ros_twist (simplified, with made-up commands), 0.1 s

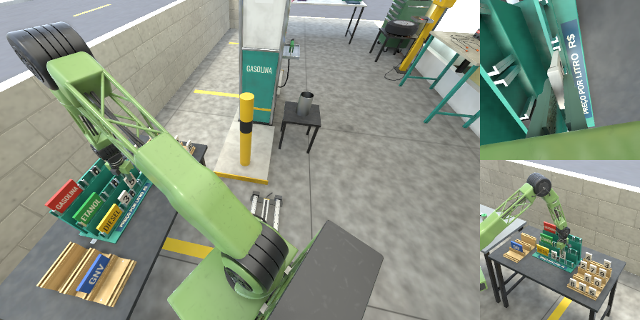R 841 77 119, 0 1 -100, -88 -48 -1, 12. Base. Camera -8 136 966, 44 -50 -75, -75 -66 0

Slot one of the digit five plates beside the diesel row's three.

twist: {linear: {x: 0.005, y: 0.001, z: -0.039}, angular: {x: 0.00, y: 0.00, z: 0.00}}
gripper: {position: 0.007}
cmd_vel: {linear: {x: 0.000, y: 0.000}, angular: {z: 0.00}}
